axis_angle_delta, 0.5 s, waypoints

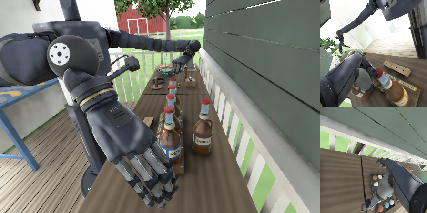R 631 -440 347, 0 0 -100, 95 -30 0, 96, tips 15 -26 115, 21 120 115, 4 120 116, -13 121 113, -28 116 93. L 480 218 312, -20 -28 -94, 30 89 -33, 0, tips 21 -44 80, 17 -48 124, 6 -43 74, -10 -40 66, -22 -39 60. Base. Camera 753 -597 583, -37 80 -48, 92 39 -6

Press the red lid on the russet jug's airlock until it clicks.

right position: 0.0 0.0 0.0; thumb: 0.0 0.0 0.0; index: 0.0 0.0 0.0; middle: 0.0 0.0 0.0; ring: 0.0 0.0 0.0; little: 0.0 0.1 -0.1
left position: 0.0 0.0 0.2; rotation: 0.30 -0.85 0.44 0.1; thumb: 0.0 0.0 -0.1; index: 0.0 0.0 0.1; middle: 0.0 0.0 0.0; ring: 0.0 0.0 0.0; little: 0.0 0.0 0.0
base: 0.0 0.0 0.0
